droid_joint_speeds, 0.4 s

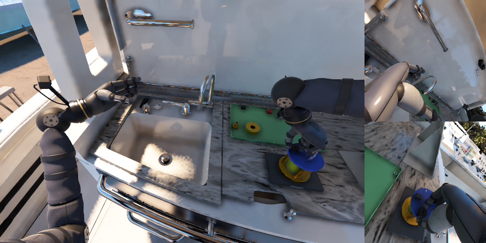R joints 110 45 -119 109 87 -108 161, 470 -306 119, 0 0 -100, -20 -98 0, 9, tips 16 29 125, 16 62 126, 7 45 63, -10 42 56, -22 41 51. L joints 15 14 21 118 80 -70 55, 520 204 256, 14 -99 7, -99 -13 8, 96, tips 15 12 123, 21 -106 124, 4 -106 125, -13 -107 122, -28 -104 102. Torso joints 730. Base. Camera 132 10 542, 69 9 -72, 12 -99 0

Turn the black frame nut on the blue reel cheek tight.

[0.19, 0.21, -0.17, 0.44, -0.56, 0.33, -0.84, 0.85, 0.000, -0.011, 0.001, 0.000, 0.015, 0.001, 0.000, 0.000, 0.000, 0.000, -0.003, 0.003, 0.000, 0.000, 0.000, 0.00, 0.00, -0.01, 0.00, -0.01, 0.00, 0.00, 0.00, 0.000, 0.000, 0.000, 0.000, 0.000, 0.000, 0.000, 0.000, 0.000, 0.000, 0.000, 0.000, 0.000, 0.000, 0.000, 0.000, 0.000, 0.000, 0.000]
